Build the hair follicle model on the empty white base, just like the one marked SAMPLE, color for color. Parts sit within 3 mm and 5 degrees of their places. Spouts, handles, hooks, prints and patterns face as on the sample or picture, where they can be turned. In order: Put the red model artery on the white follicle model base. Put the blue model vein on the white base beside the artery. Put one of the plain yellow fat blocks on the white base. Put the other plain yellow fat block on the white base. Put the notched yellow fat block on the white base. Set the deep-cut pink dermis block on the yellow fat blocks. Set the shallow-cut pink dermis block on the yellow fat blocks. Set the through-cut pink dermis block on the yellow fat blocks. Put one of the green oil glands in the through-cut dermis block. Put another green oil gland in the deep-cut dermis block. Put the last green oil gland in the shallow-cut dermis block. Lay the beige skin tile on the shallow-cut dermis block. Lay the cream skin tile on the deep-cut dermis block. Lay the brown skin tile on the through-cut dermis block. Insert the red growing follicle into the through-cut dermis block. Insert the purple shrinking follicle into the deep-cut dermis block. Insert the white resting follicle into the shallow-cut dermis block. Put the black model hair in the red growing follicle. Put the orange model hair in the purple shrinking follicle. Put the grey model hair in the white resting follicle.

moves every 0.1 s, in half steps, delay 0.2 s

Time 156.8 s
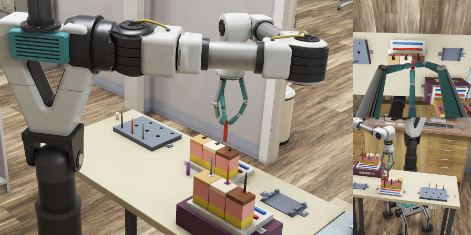C526 R547682624499600501528501404010t500492700i511507699m489507699e575603542

R503518492
R498510498500500498500
hold
hold
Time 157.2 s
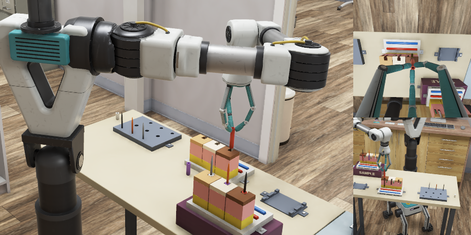C526 R550686621499600500528500404010t500492700i511507699m489507699e574605535

hold
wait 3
R496500501i496499499m503498499
R493502503
R491506503
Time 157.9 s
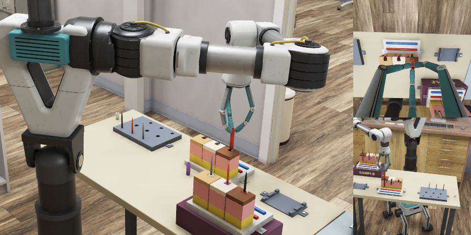C526 R550686621500600500528500404010t500492700i511507699m489507699e574605536

R494506501
R496508499
R496508497
R498516498
